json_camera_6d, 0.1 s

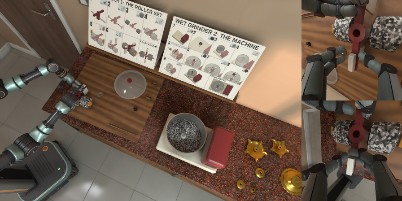R -519 2 1281, -31 3 95, 89 37 28, 7, tips 0 -16 144, 12 1 142, -12 15 146. L -484 -77 1313, 42 56 72, -79 -17 59, 28, tips 0 23 145, 12 -22 146, -12 -21 146. Base. Camera 1300, 0 -38 -92
{"right": {"position": [-0.519, 0.002, 1.281], "rotation": [0.341, -0.929, 0.141, 0.886, 0.368, 0.281], "gripper": 0.007, "thumb": [0.000, -0.016, 0.144], "index": [0.012, 0.001, 0.142], "middle": [-0.012, 0.015, 0.146]}, "left": {"position": [-0.484, -0.077, 1.313], "rotation": [-0.452, 0.811, -0.370, -0.788, -0.170, 0.591], "gripper": 0.028, "thumb": [0.000, 0.023, 0.145], "index": [0.012, -0.022, 0.146], "middle": [-0.012, -0.021, 0.146]}, "base": [0.000, 0.000, 0.000]}

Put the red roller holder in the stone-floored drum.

{"right": {"position": [-0.520, 0.002, 1.281], "rotation": [0.397, -0.908, 0.133, 0.870, 0.418, 0.261], "gripper": 0.024, "thumb": [0.000, -0.024, 0.144], "index": [0.012, 0.017, 0.145], "middle": [-0.012, 0.022, 0.146]}, "left": {"position": [-0.484, -0.078, 1.313], "rotation": [-0.460, 0.807, -0.370, -0.786, -0.176, 0.593], "gripper": 0.028, "thumb": [0.000, 0.023, 0.145], "index": [0.012, -0.022, 0.146], "middle": [-0.012, -0.022, 0.146]}, "base": [0.000, 0.000, 0.000]}
